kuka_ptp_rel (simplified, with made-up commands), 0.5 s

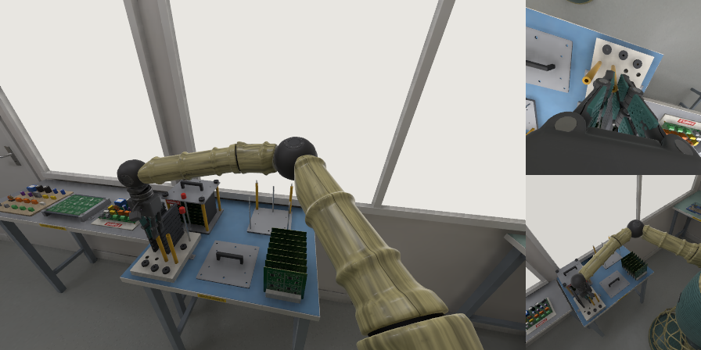R joints 104 5 77 82 106 81 -80, 743 214 1044, 0 0 -100, 44 90 0, 9. Torso joints 679. Base. Camera 139 -24 1555, 85 -23 -48, -26 -97 0

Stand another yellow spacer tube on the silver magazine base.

PTP_REL {A1 5.67, A2 0.12, A3 4.08, A4 -2.71, A5 4.91, A6 6.31, A7 -1.76}
GRIP(0.3)
